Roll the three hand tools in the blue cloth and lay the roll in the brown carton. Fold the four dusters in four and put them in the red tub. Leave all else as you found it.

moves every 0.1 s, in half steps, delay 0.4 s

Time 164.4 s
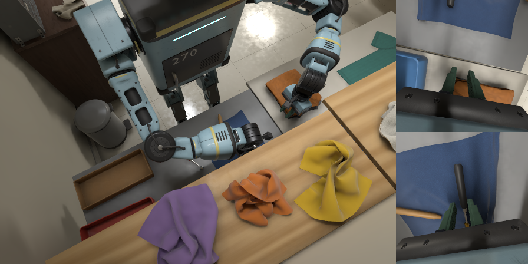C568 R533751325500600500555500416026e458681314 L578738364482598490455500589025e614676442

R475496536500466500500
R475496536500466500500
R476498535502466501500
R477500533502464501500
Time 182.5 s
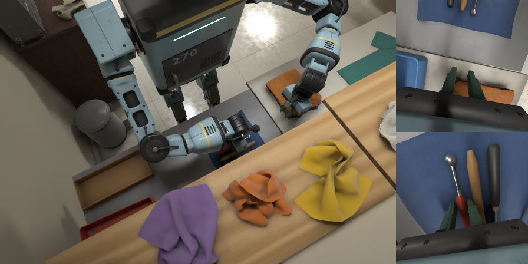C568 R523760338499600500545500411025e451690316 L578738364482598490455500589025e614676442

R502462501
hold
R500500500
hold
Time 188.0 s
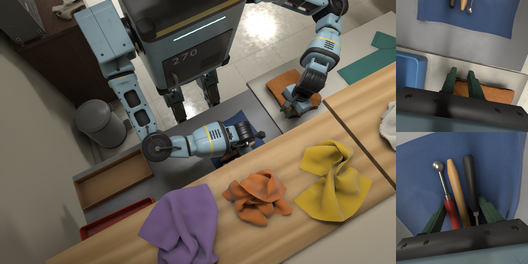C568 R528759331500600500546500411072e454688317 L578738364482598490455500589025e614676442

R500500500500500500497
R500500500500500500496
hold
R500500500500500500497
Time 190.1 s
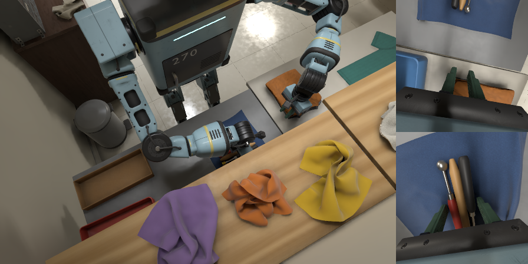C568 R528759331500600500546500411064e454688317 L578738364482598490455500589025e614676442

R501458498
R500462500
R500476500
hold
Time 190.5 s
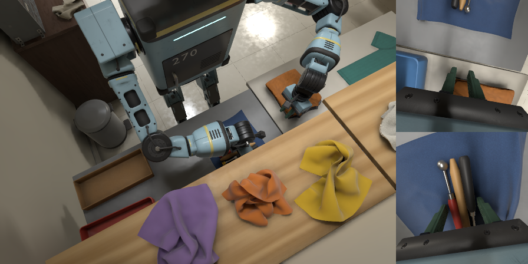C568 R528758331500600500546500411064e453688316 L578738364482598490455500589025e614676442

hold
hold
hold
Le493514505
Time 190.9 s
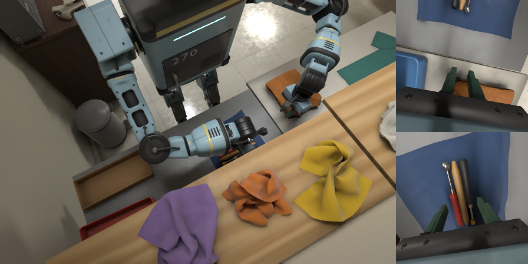C568 R528750331501600500546500411064e453685314 L578738364482598490455501589025e614676442

Le485530508
Le479538509
Le478538508
Le476538506
Le474540507
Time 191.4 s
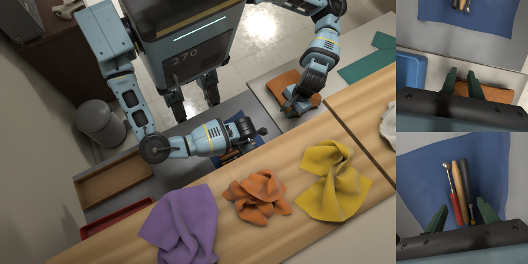C568 R528750331500600500546500411064e453685314 L578738364482598490455500589025e613677442

Le471542504
Le469542503
Le475534502
hold
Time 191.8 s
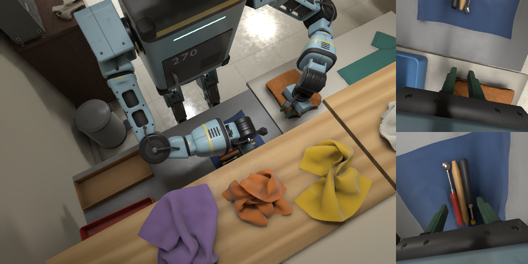C568 R528750331500600500546500411064e453685314 L578738364481598490455500589025e609685444

hold
R492496491498514499497e490494494 L494502492500486497505
R486492483495530496496 L487506487498470496500
R482492477495534493500 L484508484498466496500
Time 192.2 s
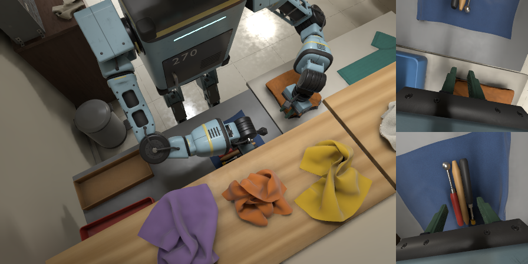C568 R528750331500600500546500411064e453685314 L578738364481598490455500589025e602693445

R481494479497534495497 L486508483498466496500
R484494479495534496500 L485508480498466496500
R488494477495534496497 L487508478498466496500
R488496477497534495500 L488508477498466496500
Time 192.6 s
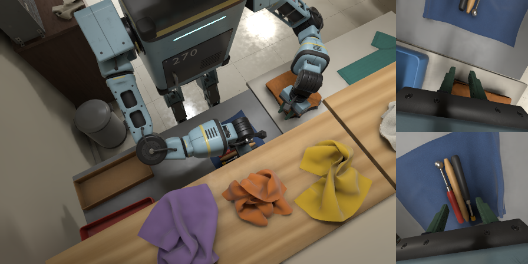C568 R527749329502600498536498407060e451684313 L577739362484598488446502584030e601695444

R488496477495532493497 L488508477498466496500
R488498477494532495500 L488510477498466496500
R490498478495534496497 L488510474498466496500
R491498477497534495500 L488510474500466497500
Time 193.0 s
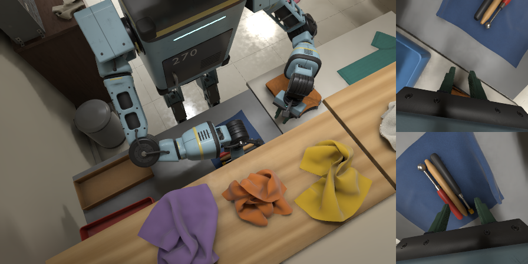C568 R523748323505600494507493400054e445686312 L573741358492598483424505564030e596700442

R494500476500534494497 L488508474500466500500
R494502476500534494500e490502499 L488510471499466502500
R494502476500534494497 L489510467499466502500
R495502478501532496500 L489510467500466503500
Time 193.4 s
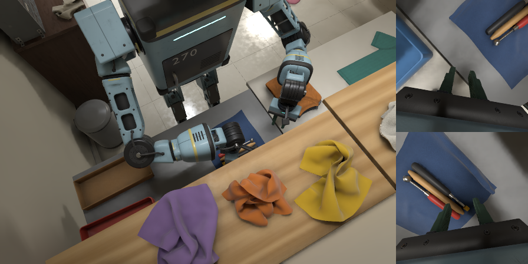C568 R521747318506599489481490402048e441687312 L571743352499598481410507542030e591705437

R496504476502532494497 L490512465500466503500
R498506475502534494500 L491512461499466502500
R498508475501534496497 L491510458499466502500
R501506474500534494500 L491510458500468503500
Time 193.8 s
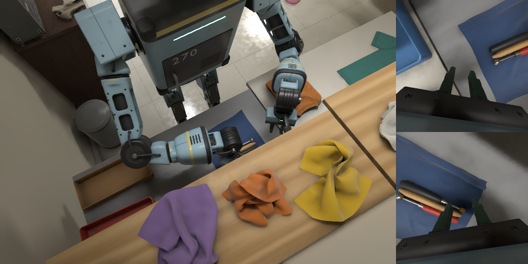C568 R519748313507599487456491411042e438688312 L568745346503598481402506517030e584710430

R501508474501534493497 L492512457500468503500
R502510476502532494500 L493514452499466502500
R502510473501532496497 L493514452499466502500
R505512473501534496500 L494512451499466504500
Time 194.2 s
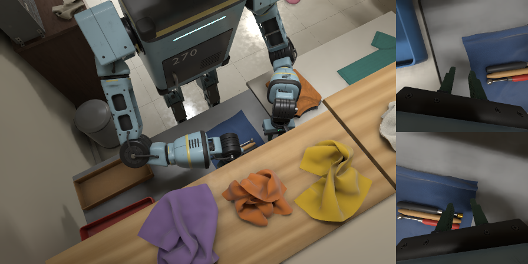C568 R519749308508599487437494423036e437690313 L566748338505598482400504494030e577713422

R503512474501532496500 L493512452499468504500
R503506484500518497500e503500500 L496508471499480502500
R502500494500506497500e500496494 L498502490
hold
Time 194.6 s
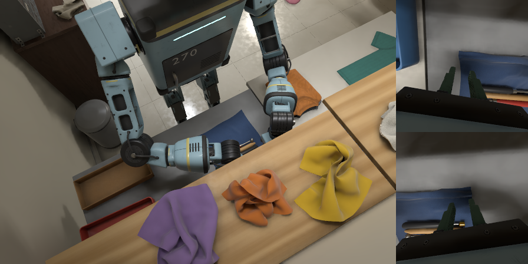C568 R519751302508599485417498444030e437692315 L564751327508598484406502466030e569714412

L500498500
R500502500 L501500498
R500510500 L503508497
R500516500 L504516495
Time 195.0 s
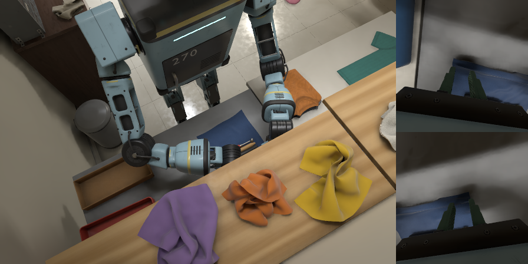C568 R520752299508599485411501455030e438693315 L563752321508599485411500454030e565713406

R500518500 L504520493
R501518498 L505518491
R501518498 L505518491
R501518498 L504518493
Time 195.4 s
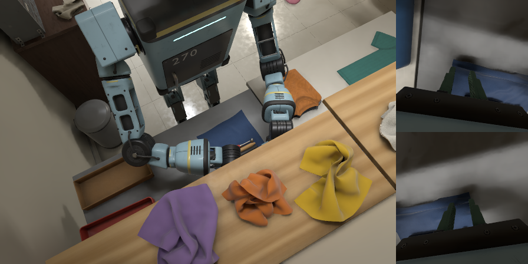C568 R520753299508599485411501454030e438693315 L564753321508598484411500455030e565713406

R498512499
hold
L500500500
hold
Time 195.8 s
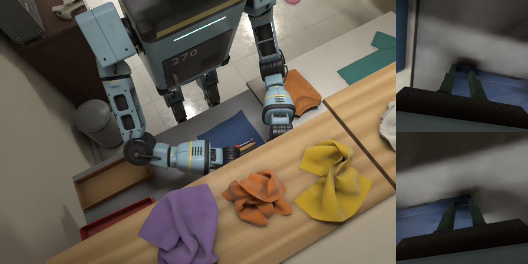C568 R520758299508599485411501454030e439694316 L565758319508598485411500455030e564713405

hold
R500502500 L500502500
R500504500 L500504500
R501506498 L500506500
R501506498 L501506498
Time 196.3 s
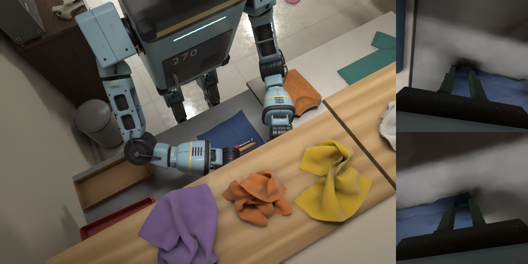C568 R520759299508599485411501454030e439695317 L565758319508598484411500455030e564713404

R500504500 L501506498
R500504500 L501504498
R501506498 L500506500
R501506498
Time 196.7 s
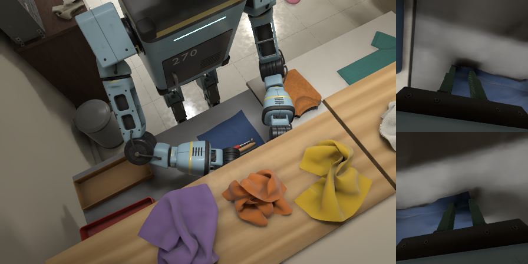C568 R520760298508599485411501454030e439695317 L565759319508598485411500455030e564713404

hold
hold
R502506501500500500496 L498506499500500500496
R504504501 L497506497
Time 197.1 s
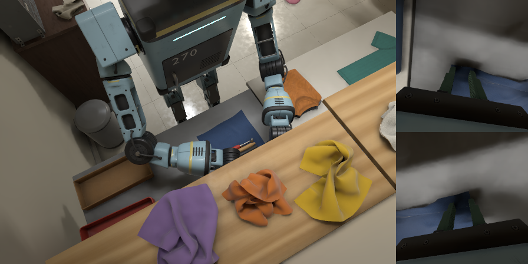C568 R520760298508598485411501454030e440695317 L565760318508598484411500455030e564713404

R504504501500500500496 L497506497500500500496
R506504502 L494506498
R506504502500500500496 L494504498500500500496
R507504504 L493504496
R506504502500500500496 L494506498502500501496
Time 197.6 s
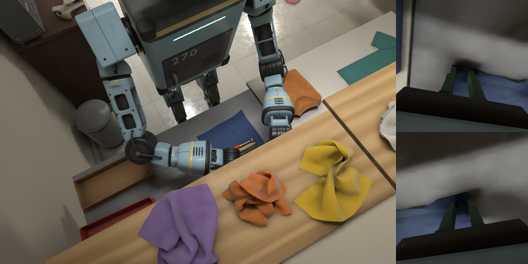C568 R520760298508598485411501455026e440695317 L565760318508598484411500455026e564713404

R506504502 L494504498
R503504503500500500496 L494504498500500500496
hold
R500506500500500500497 L498506499500500500497
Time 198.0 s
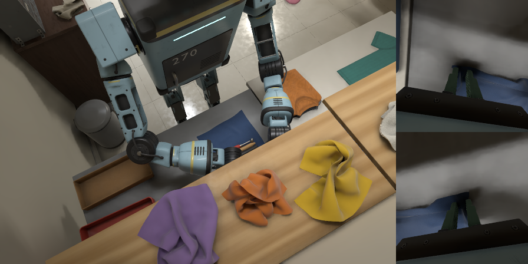C568 R521760299508598485411500455019e441695318 L564760318509598484411500455018e563713404

hold
R500506500500500500497 L500506500500500500497
hold
hold
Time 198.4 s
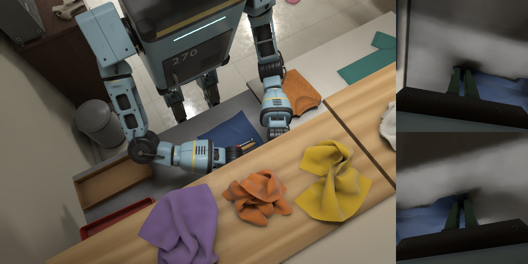C568 R522760299508598484411500454011e442695318 L563760317509598485411501455011e563713403

hold
R496488505498500499500 L498488506497500500500
R494472510494500498500 L494472510494500498505
R493464512493500496500 L494464513493500496500
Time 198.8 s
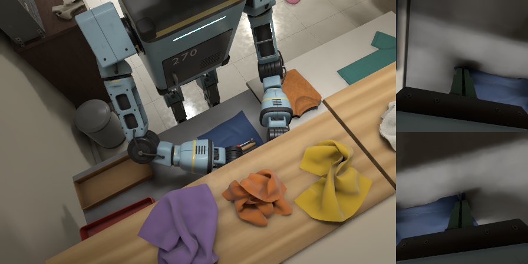C568 R522760299508598484411500454003e442695318 L563760317509598484411501455003e563713403

R491466516493500496500 L491466516493500496500
R490470521493502496500 L490472521493500496500
R489472522493502496500 L488474524493500496500
R488474524493500496500 L485474527493500496500
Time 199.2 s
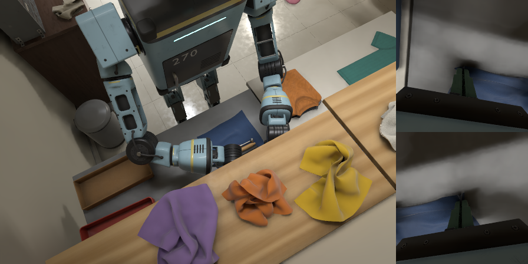C568 R522757300509598482411500454003e440695317 L562757318509598482411500455003e563714405

R485478527493500496500 L486478530493500496500
R486484530493500496500 L484484531493500496500
R486488530493500496500 L484488531493500496500
R484494531493500496500e485502503 L483492533494500495500
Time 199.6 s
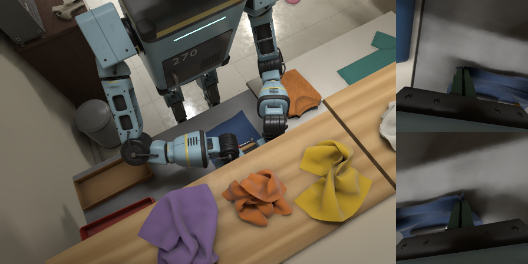C568 R520750305512596476411500455003e435695317 L560750323512596476411500455003e564716411

R484496531493500496500 L483496533492500494500
R484498531493500496500 L482498534491500495500
R483500533491500498500 L483500536493500496500
R484498531490500497500 L483498533493500496500
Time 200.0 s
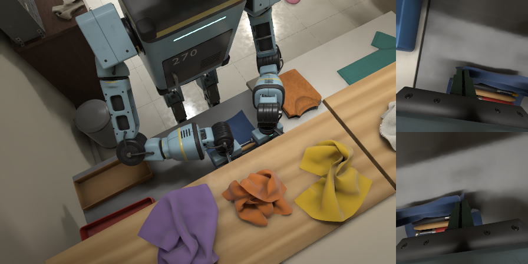C568 R517746310515595471411500455003e431696317 L557746328514595471411499455003e563718418

R484500531491500495500 L481500531491500495500
R484506531493500496500 L483506533491500495500
R486512530491500495500 L484512531491500495500
R487516528491500495500 L486518530491500495500
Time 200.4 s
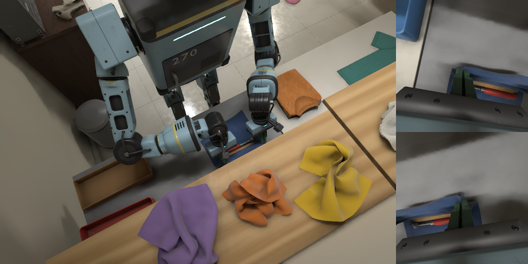C568 R513745317518592466411500455003e428698319 L553745336518592465411500455003e562720427

R485522527491500495500 L486522530490500497500
R488526524491500495500e490512512 L485524527490500497500
R490528521491500495500 L489526522491500495500
R493530515493500496500 L489530519493500496500e503496534
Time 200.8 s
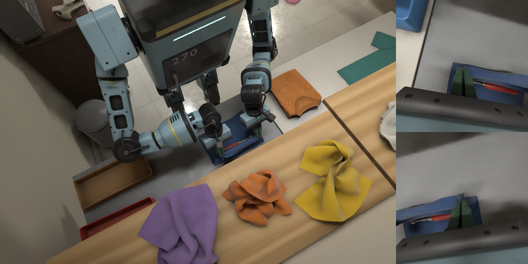C568 R510746324521589459411500455003e425701322 L550745343521589459411500455003e561721437

R493530512493500496500 L491530516493500496500
R496520507 L497520510
L497508503
R500502500 L500502500
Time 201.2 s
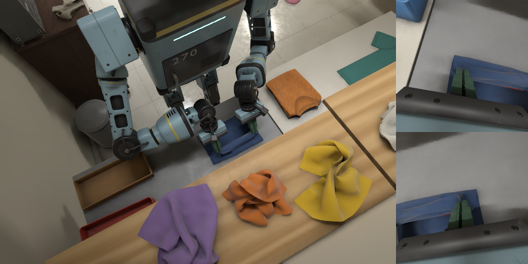C568 R507751330524584452411500455003e422704325 L546751350524584452411500455003e560721447

hold
hold
hold
L500500500
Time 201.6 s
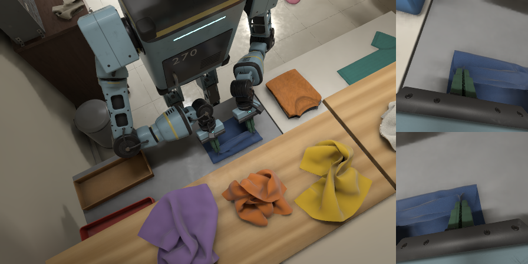C568 R506755332526582449411500455003e421706327 L545755352526582449411500455003e561720451

R500492497503500503500 L501490498503500500500
R501474496506500505500 L503474497507500504500
R505464491509500505500 L505464491510500506500
R507466488512500505500 L506466487512500505500
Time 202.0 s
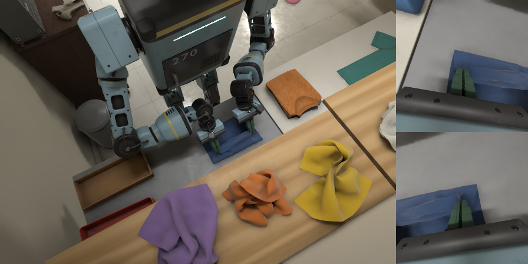C568 R506755332526582449411500455003e421706327 L545755352526582449411500455003e561720451

R510470482510500506500 L510472482512500505500
R511474478510500506500e514480478 L512474476510500506500
R514476470509500505500 L516478469509500505500
R515482466509500505500 L518482466510500503500
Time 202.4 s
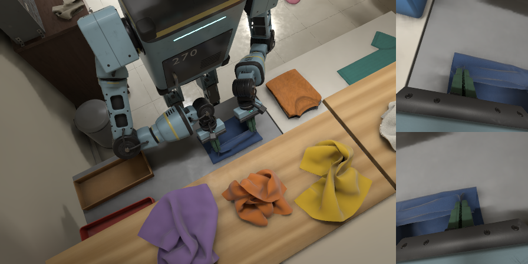C568 R506751331524585453411500455003e422704325 L546751351524585453411500455003e561721447

R515490466510500506500 L518488466512500505500
R514496468512500505500 L518496466510500506500
R515500466510502503500 L520502464509498505500
R517506467509502505500 L520506467509500505500
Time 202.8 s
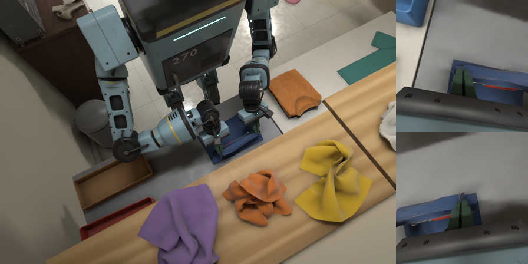C568 R508745327521589459411500454003e425700321 L548745347520589459411500455003e561721437

R517508467510500506500 L520508467510500503500
R515508466510500506500 L518508466512500505500
R514510468509500505500 L518510466510500506500
R513512469509500505500 L519512469509500505500
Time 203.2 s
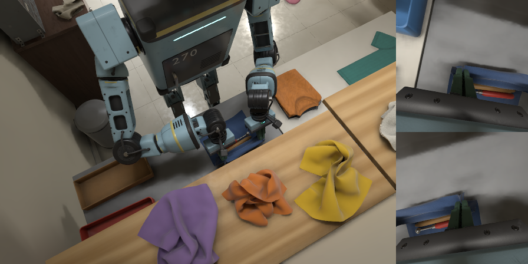C568 R512743319517593467411500454003e428698318 L552743339517593466411500455003e562720426

R513514469510500506500e521486491 L517516470510500503500
R513520472510500506500 L517520470510500503500
R512524473510500506500 L516524472510500506500
R512528473510500506500 L516528474510500506500
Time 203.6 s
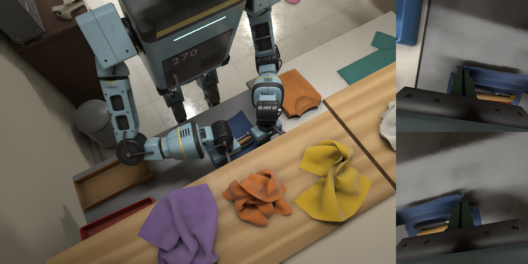C568 R516745312513596474411500455003e432696317 L556745332513596474411500455003e562718417

R509528474510500506500 L516528474510500503500
R509530476510500506500 L515528476512500505500
R506530477510500506500 L514530478512500505500
R507532480512500505500 L515532479512500505500
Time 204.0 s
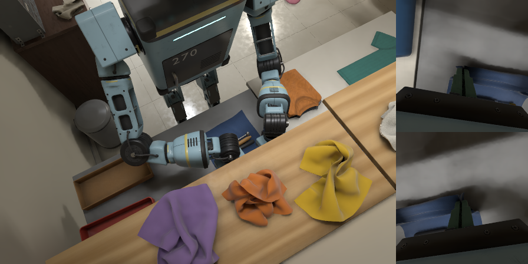C568 R519750305509598483411500455003e437694316 L560750324508598483411500455003e562715408

R504524485509500505500 L513524485510498503500
R499512492 L508510494
L504502501500500500500
hold
